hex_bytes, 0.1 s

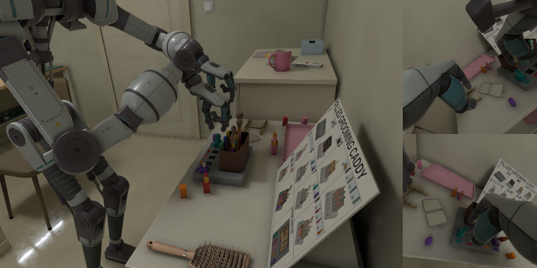R 28 415 915, 0 100 1, 86 0 -52, 13, tips 21 34 153, 23 82 155, 9 54 92. L 73 374 1094, 20 97 -11, -86 23 46, 18, tips 21 -31 153, 23 -84 154, 9 -54 93. Base. Camera 528, -3 44 90, 100 7 0

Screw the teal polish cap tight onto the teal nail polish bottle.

8008008068018006E4E32800800800800800800800800800800800800800800800D94800800800800800800800800800800800800
